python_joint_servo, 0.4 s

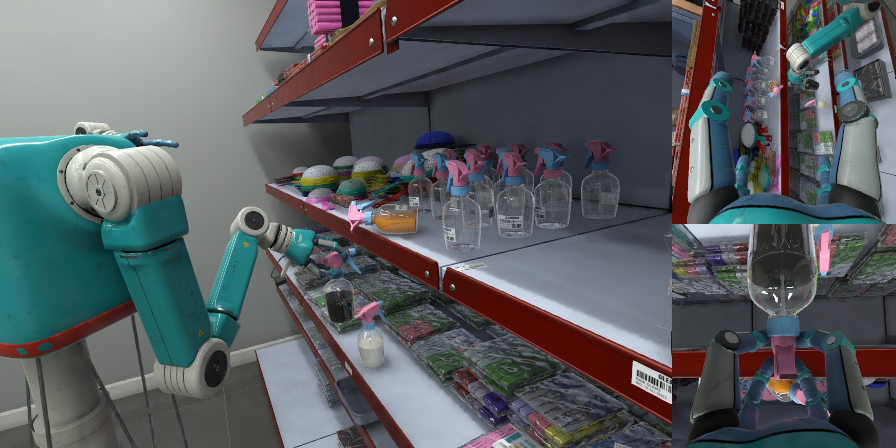R joints 3 -1 -6 132 -45 -90 -8, 412 -384 325, 57 -64 -52, 76 18 62, 30, tips 0 -28 122, 23 0 121, 0 16 122, -21 0 122. L joints 48 23 0 126 -87 90 -122, 349 68 594, 3 -93 -36, -90 14 -42, 126, tips 0 73 123, 73 0 123, 0 -73 123, -73 0 123. Torso joints 629. Camera -343 -773 599, 87 44 -22, 43 -90 -11
right.servo_j([0.048, -0.023, -0.105, 2.299, -0.791, -1.574, -0.146])
right.gripper.move(0.030)
right.move_thumb(0.000, -0.028, 0.122)
right.move_index(0.023, 0.000, 0.121)
right.move_middle(0.000, 0.016, 0.122)
right.move_ring(-0.021, 0.000, 0.122)
left.servo_j([0.846, 0.403, -0.001, 2.207, -1.521, 1.579, -2.122])
left.gripper.move(0.126)
left.move_thumb(0.000, 0.073, 0.123)
left.move_index(0.073, 0.000, 0.123)
left.move_middle(0.000, -0.073, 0.123)
left.move_ring(-0.073, 0.000, 0.123)
torso.move(0.629)

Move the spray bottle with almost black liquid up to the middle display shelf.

right.servo_j([0.414, -0.135, -0.025, 2.273, -1.043, -1.832, -0.339])
right.gripper.move(0.011)
right.move_thumb(-0.001, -0.013, 0.116)
right.move_index(0.012, 0.000, 0.117)
right.move_middle(-0.005, -0.003, 0.112)
right.move_ring(0.000, 0.000, 0.111)
left.servo_j([0.846, 0.403, -0.002, 2.208, -1.522, 1.579, -2.122])
